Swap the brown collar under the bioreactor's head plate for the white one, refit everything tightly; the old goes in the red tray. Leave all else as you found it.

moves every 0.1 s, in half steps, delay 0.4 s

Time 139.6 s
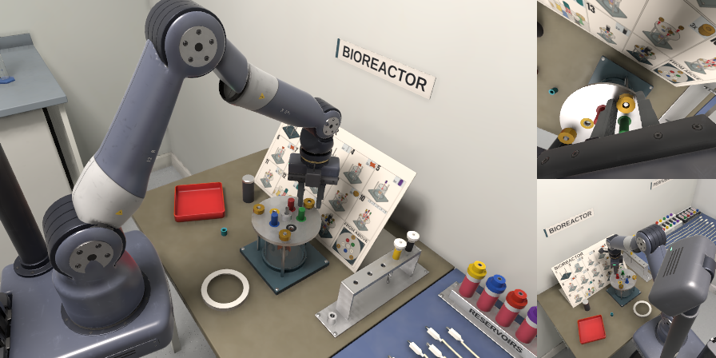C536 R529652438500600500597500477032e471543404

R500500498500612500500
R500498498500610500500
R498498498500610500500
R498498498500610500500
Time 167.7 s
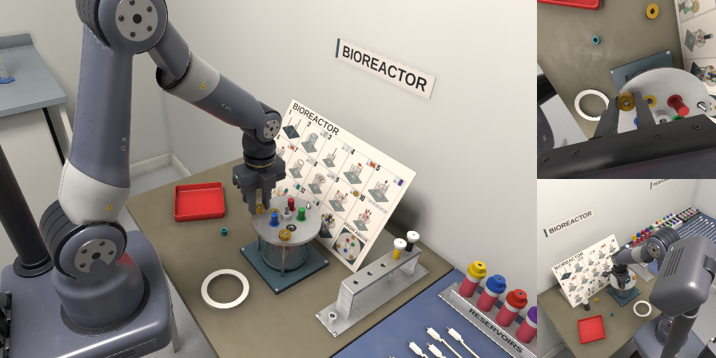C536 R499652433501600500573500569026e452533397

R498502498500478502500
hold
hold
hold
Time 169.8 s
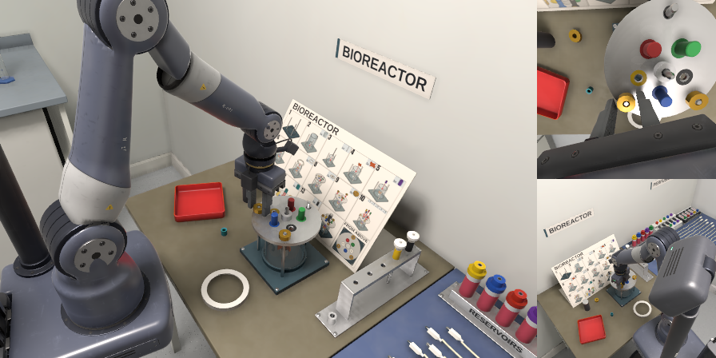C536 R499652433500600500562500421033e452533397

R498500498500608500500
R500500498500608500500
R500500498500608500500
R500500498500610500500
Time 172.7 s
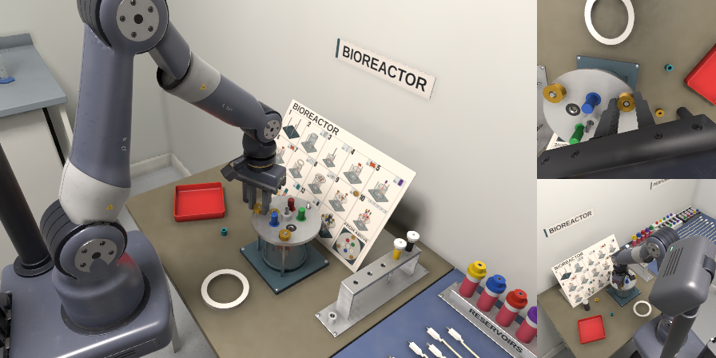C536 R499652433500600500406500535025e452533397

R500500496502392502500
R500500496502390502500
R500500496500392500500
R500500496500392500500
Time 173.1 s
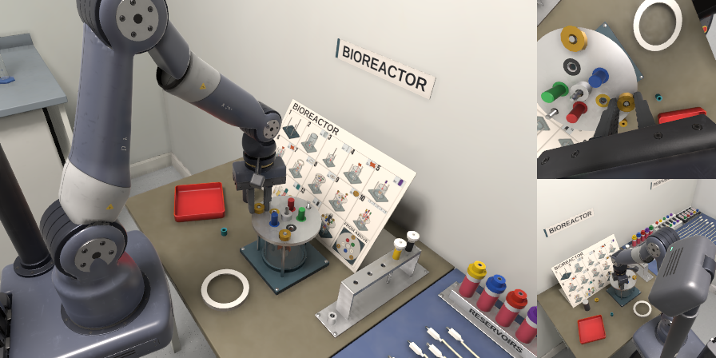C536 R499652433501600500406500466025e452533397

R500500498500394500500
R500500498500392500500
R500500498500392500500
R500500498500392500500
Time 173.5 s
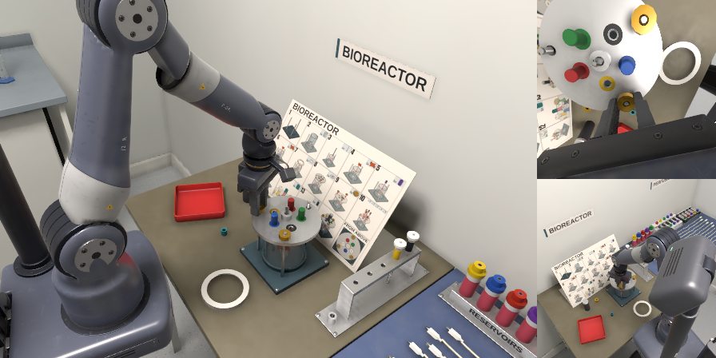C536 R499652433500600500461501408025e452533397

R500500498500392500500
R500500498500392500500
R500500498500392500500
R500500498500392502500
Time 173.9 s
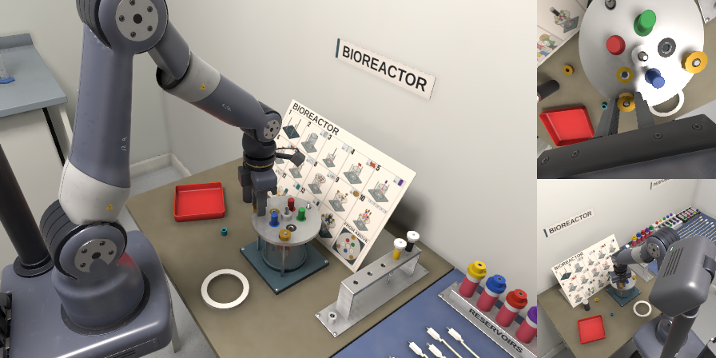C536 R499652433500600500548500412025e452533397

R500500498500392502500
R500500498502390500500
R500500498502392502500
R500500498500392502500
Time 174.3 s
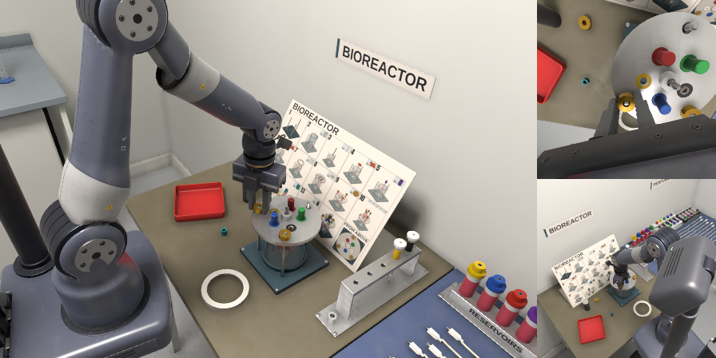C536 R499652433501600500594500465025e452533397

R500500498500392500500
R500500498500392500500
R500500498500392502500
R500500498500398502510
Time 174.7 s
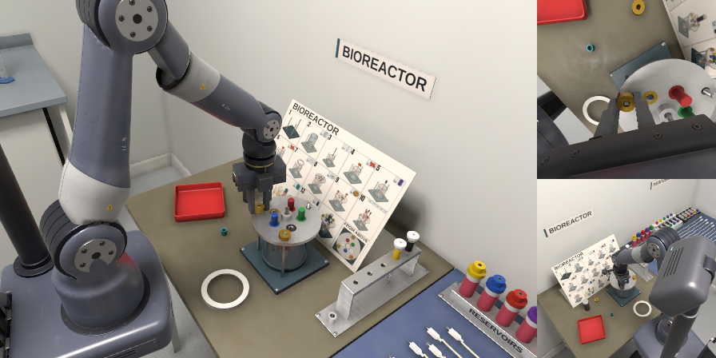C536 R499652433500600500590500544025e452533397

R500500498500438500507
R500500498500478500500
hold
R500500498500500500500
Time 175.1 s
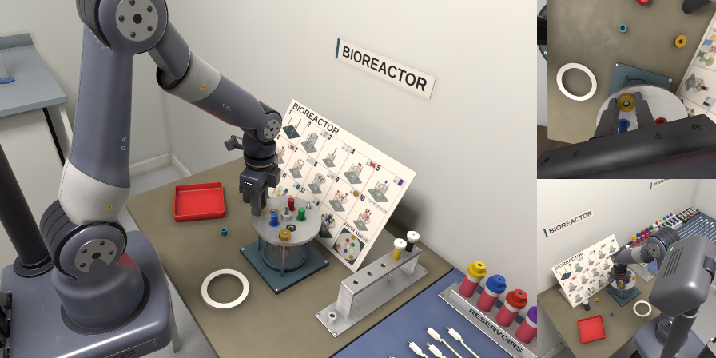C536 R499652433500600500531500595025e452533397

hold
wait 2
R498498498500546500500
R498498498500590500500
R500500498500606500500
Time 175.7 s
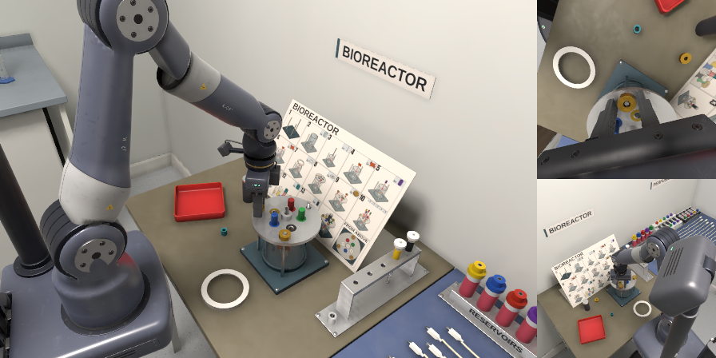C536 R499652433500600500513500599032e452533397

R500500498500608500500
R500500498500610500500
R500498498498610500500
R500498498498606500500
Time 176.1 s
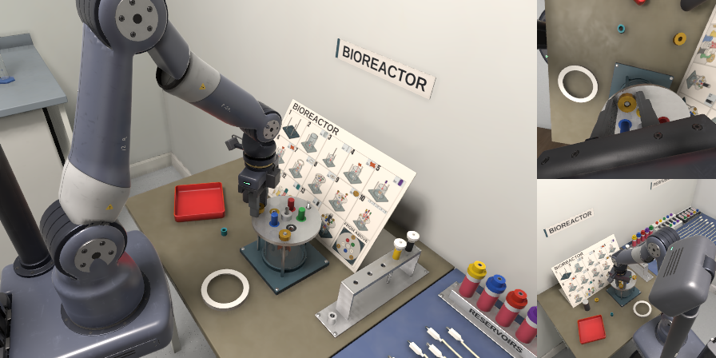C536 R498652433500600500552500585032e452533397

R500500500500608500500
R500500500500608500500
R500498498500606500500
R500498498500606500500
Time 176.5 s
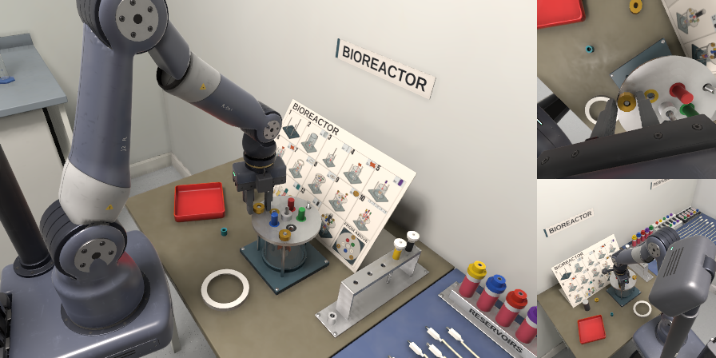C536 R499652433500600500599500510032e452533397

R500500498500606500500
R500500498498606500500
R500500498498608500500
R500498498500608498500
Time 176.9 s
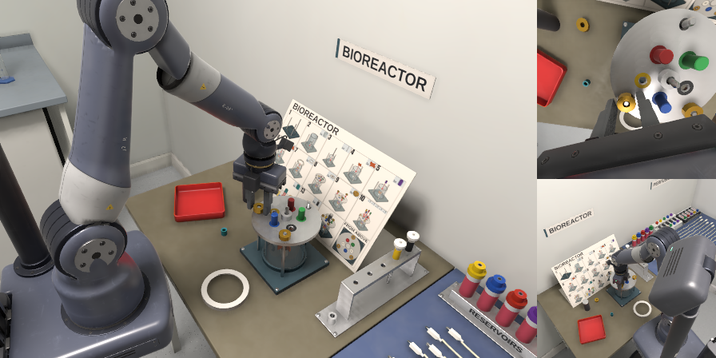C536 R499652433500600500576500435032e452533397

R500498498500606498500
R498498498500608500500
R500500500500608500500
R500500498500608500500
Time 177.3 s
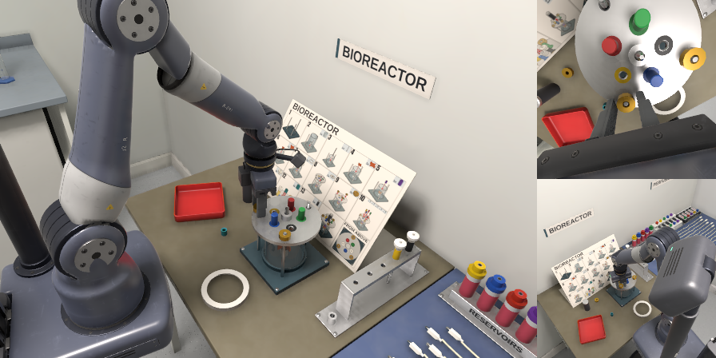C536 R499652433500600500516500401032e452533397

R500500498500608500500
R500498498500608500500
R500498498500606500500
R500500498500608500500
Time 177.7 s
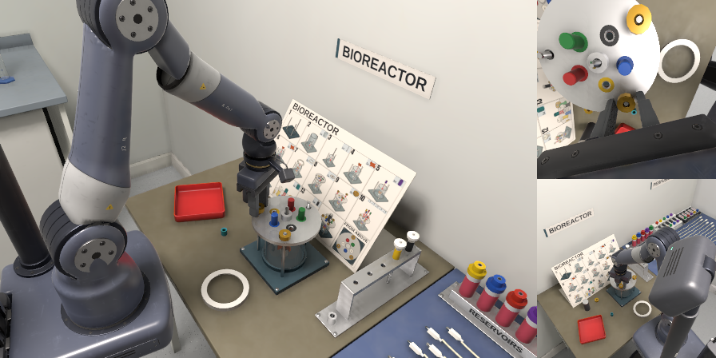C536 R499652433500600500440500420032e452533397

R500500498500610500500
R500500500498608500500
R498498500498600500500
R498498498500562498500
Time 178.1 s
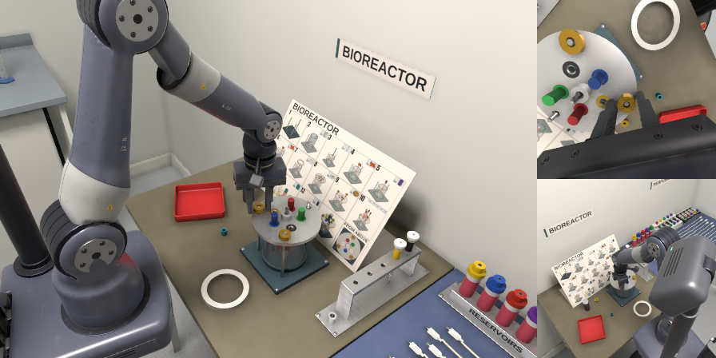C536 R499652433500600500401500489032e452533397

R500498498500522498500
R500500498
R500500498500500500468
hold
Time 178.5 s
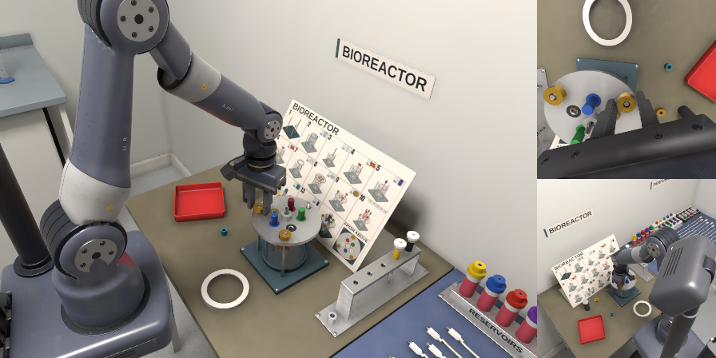C536 R499652433500600500419500559032e452533397

hold
hold
hold
hold
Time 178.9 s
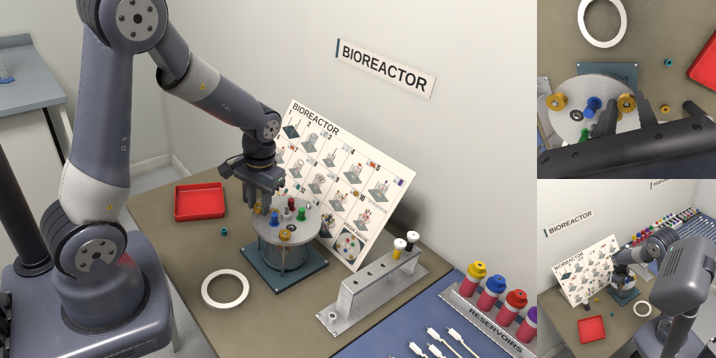C536 R499652433500600500422500563026e452533397

R500500498500454500500
R500500498500410502500
R500500498500394502500
R500500498502394502500
R500500498502392502500
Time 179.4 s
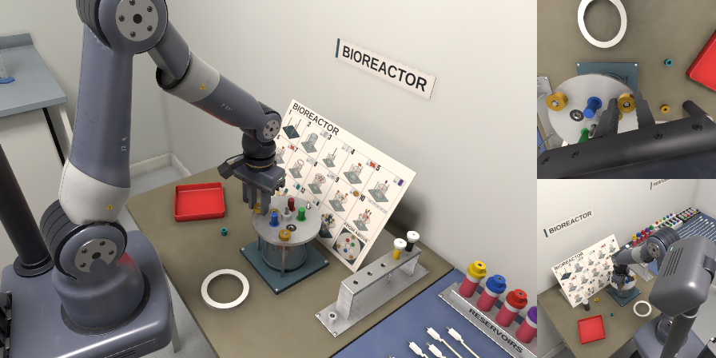C536 R499652433500600500419500559026e452533397

R500500498500392502500
R498500498500392500500
R498500498500392502500
R498500498500394502500
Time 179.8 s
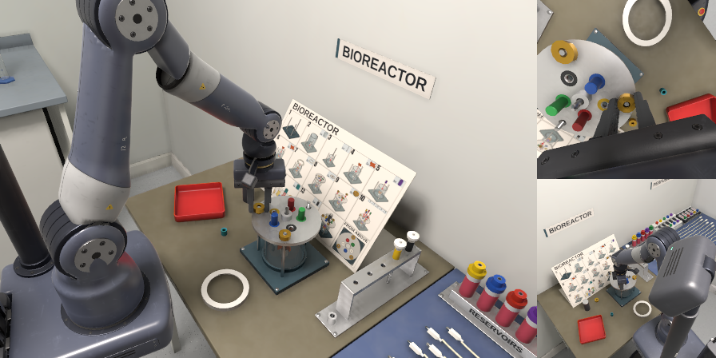C536 R499652433500600500403501475026e452533397

R498500498500394500500
R498500498500390500500
R498500498500390502500
R498500498500392502500
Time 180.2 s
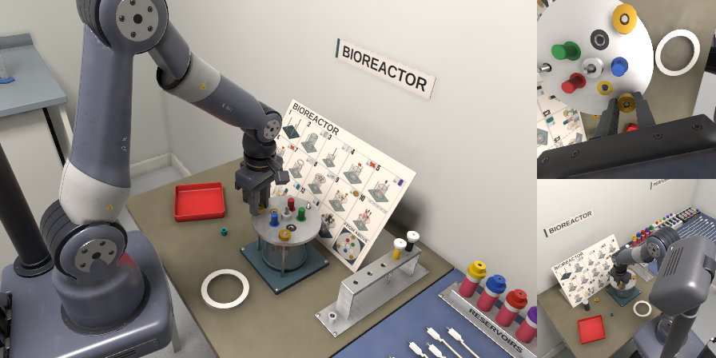C536 R499652433500600500443500418026e452533397

R498500496500394502500
R498500496500392502500
R498500496500392502500
R498500496500392502500
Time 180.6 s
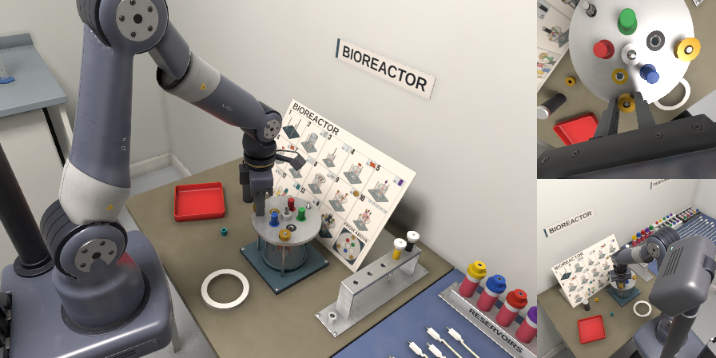C536 R499652433500600500530500405026e452533397

R498500496500392502500
R498500496500392502500
R498500496500392502500
R500500496500392502500
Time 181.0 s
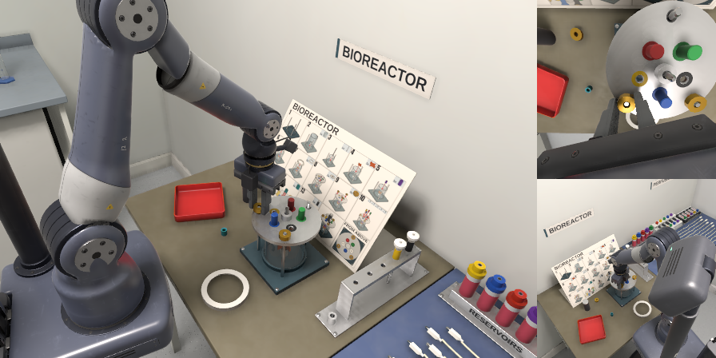C536 R499652434501600500585499447026e452533397

R500500496500392502500
R500502496500392502500
R500502496500394502500
R500502496500392500500
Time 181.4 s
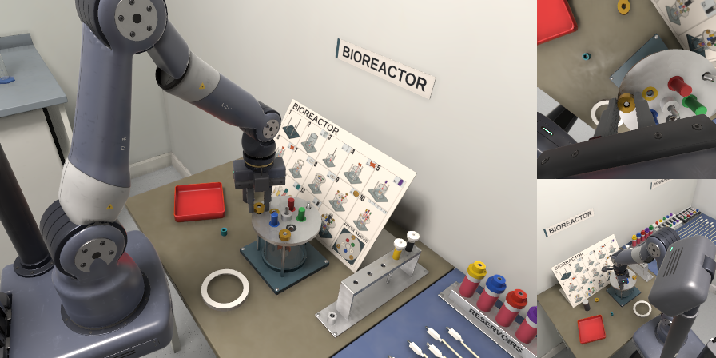C536 R499652434501600500597499525026e452533397

R500502496500400500510
R500502496500436500507
R502500498
hold
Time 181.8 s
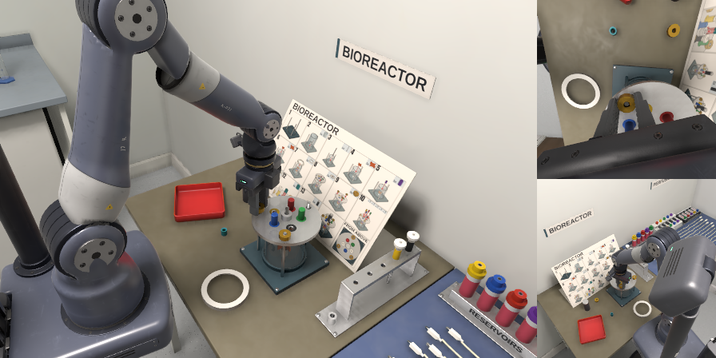C536 R499652433500600501540499592026e452533397

hold
hold
R500500498500544500500
R500500498498590500500
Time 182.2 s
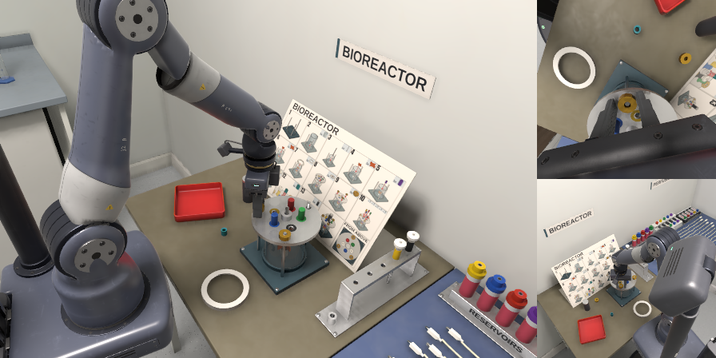C536 R499652433500600500513500599033e452533397

R498498498498606500500
R500498500500606500500
R500500498500606500500
R500500498500608500500
R500498498500610500500
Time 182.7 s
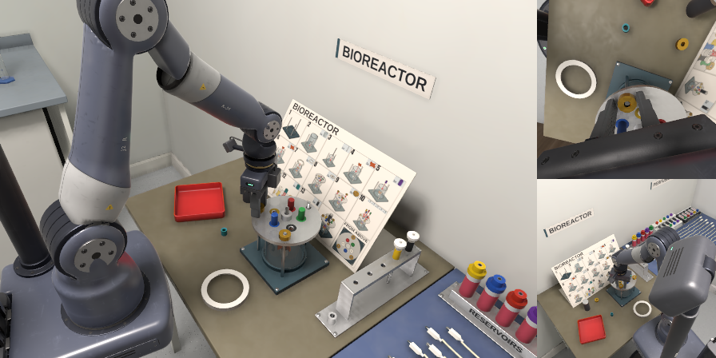C536 R499652433500600500553500585033e452533397

R500498498500606500500
R500500498498608500500
R500500500498610500500
R500500500500608498500
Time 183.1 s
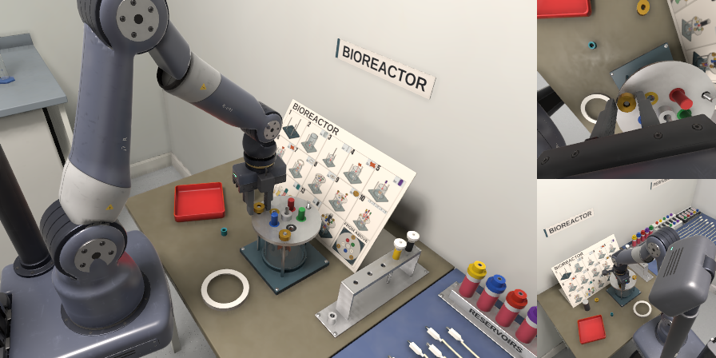C536 R499652433500600500595500530033e452533397

R500498498500608498500
R498498498500608500500
R500500498500610500500
R500500498500608500500
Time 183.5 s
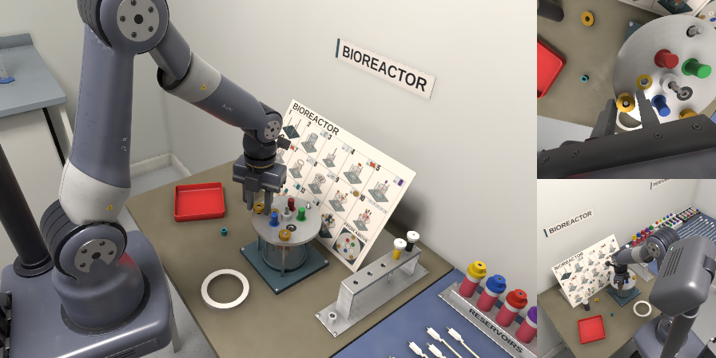C536 R499652433500600500582500443033e452533397

R500500498500610500500
R500498498500608500500
R500498498500606500500
R500498498500608500500
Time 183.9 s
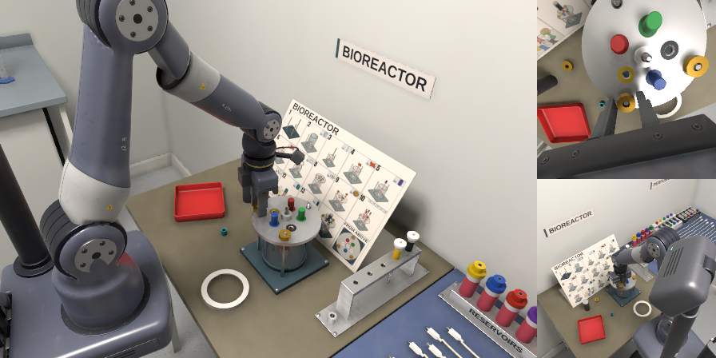C536 R499652433500600500526500403033e452533397

R500500498500606500500
R500500500500608500500
R498500500498608500500
R498498498498608500500
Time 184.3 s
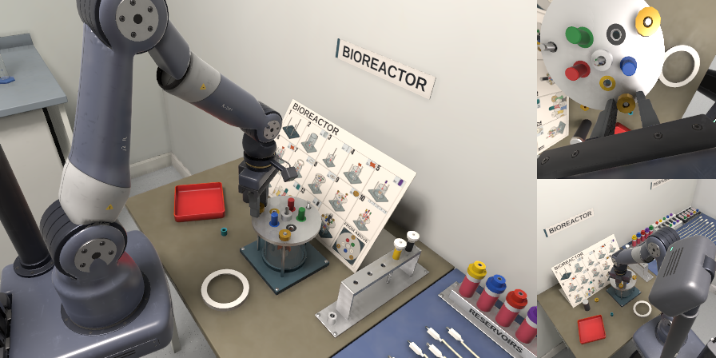C536 R499652433500600500439500420033e452533397

R500498498500608498500
R500500498500608498500
R500500498500600500500
R500500498500564500500
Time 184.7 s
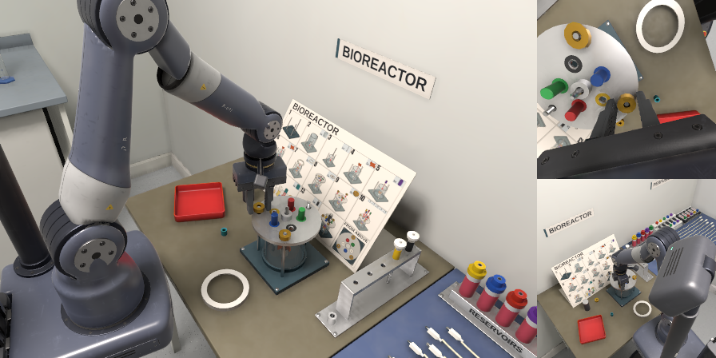C536 R499652433500600500401500489033e452533397

hold
hold
R500498498500500500467
hold
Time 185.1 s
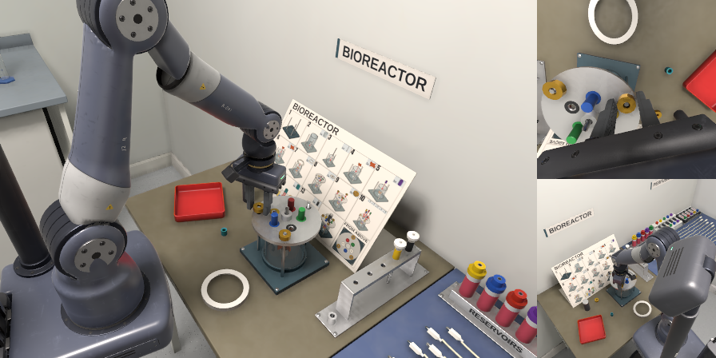C536 R499652433500600500416500555033e452533397

hold
hold
hold
hold
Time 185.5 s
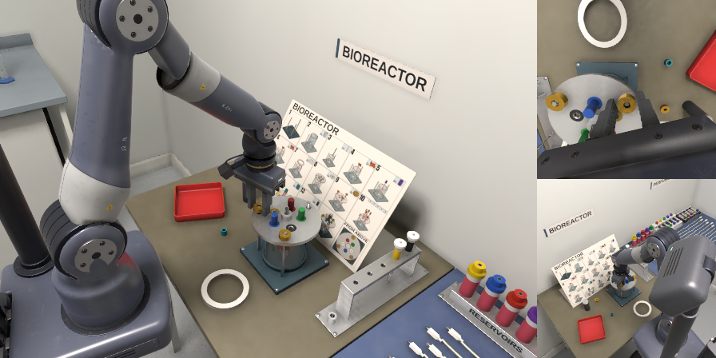C536 R499652433500600500422500563027e452533397

R500500498500456500500
R500500498500412500500
R500500498500398500500
R500500498502398500500
R500500498502396502500
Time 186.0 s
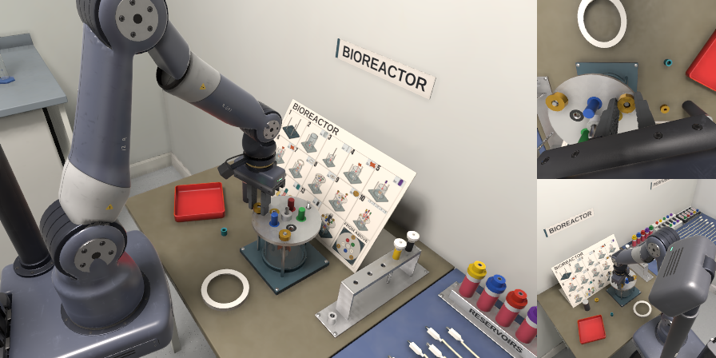C536 R499652433500600500420500559025e452533397

R500500498500398502500
R498500498500396500500
R498500498500394500500
R498500498500396502500
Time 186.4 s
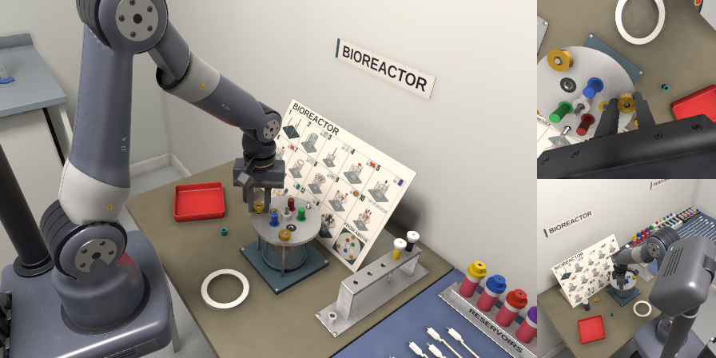C536 R499652433501600500401501487025e452533397

R498500498500396502500
R498500498500396502500
R498500498500396502500
R498500498500396502500
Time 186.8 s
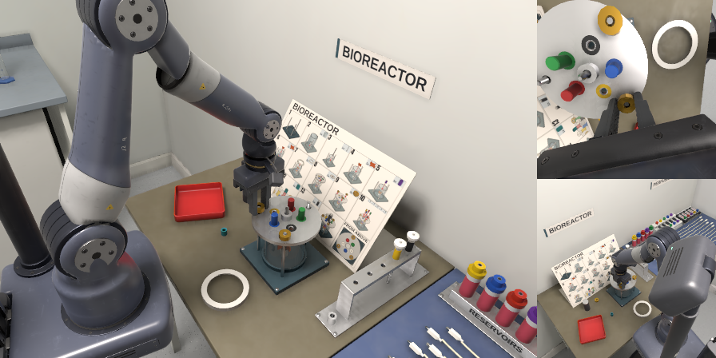C536 R499652433501600500439501421025e452533397

R498500496500396500500
R498500496500396500500
R498500496500394502500
R498500496500394502500
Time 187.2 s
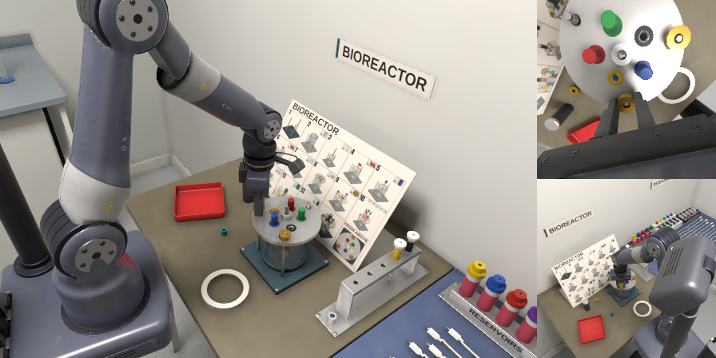C536 R499652433500600500502500400025e452533397

R498500496500398500500
R498500496500398500500
R500500496500402502500
R500496496500438502500
